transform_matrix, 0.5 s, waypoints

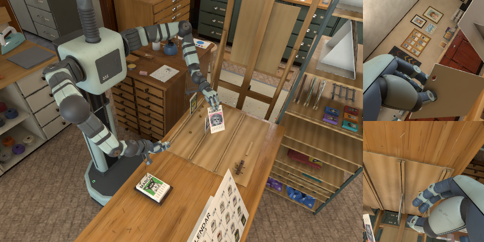R 506 -57 200, 51 86 3, -31 21 -93, 14, tips 13 26 104, 20 52 105, 6 53 105, -8 34 55. L 591 238 254, 63 -23 -74, -62 43 -66, 0, tips 12 -33 104, 19 -44 105, 2 -41 105, -8 -36 47. Base. Camera 915 -620 1048, -37 61 -71, 83 55 4
right matrix: 0.804 -0.308 0.509 0.506 -0.463 0.213 0.860 -0.057 -0.374 -0.927 0.029 0.200; gripper: 0.014; thumb: 0.013 0.026 0.104; index: 0.020 0.052 0.105; middle: 0.006 0.053 0.105; ring: -0.008 0.034 0.055
left matrix: -0.472 -0.616 0.631 0.591 -0.871 0.434 -0.228 0.238 -0.134 -0.658 -0.741 0.254; gripper: 0.000; thumb: 0.012 -0.033 0.104; index: 0.019 -0.044 0.105; middle: 0.002 -0.041 0.105; ring: -0.008 -0.036 0.047
base: 0.000 0.000 0.000

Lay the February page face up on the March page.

right matrix: 0.559 -0.409 0.721 0.515 -0.576 0.434 0.693 0.039 -0.596 -0.803 0.006 0.255; thumb: 0.013 0.026 0.105; index: 0.020 0.053 0.105
left matrix: -0.578 -0.467 0.669 0.575 -0.802 0.476 -0.360 0.144 -0.151 -0.745 -0.650 0.264; thumb: 0.012 -0.048 0.098; index: 0.018 -0.038 0.102; middle: 0.005 -0.032 0.100; ring: -0.008 -0.035 0.047
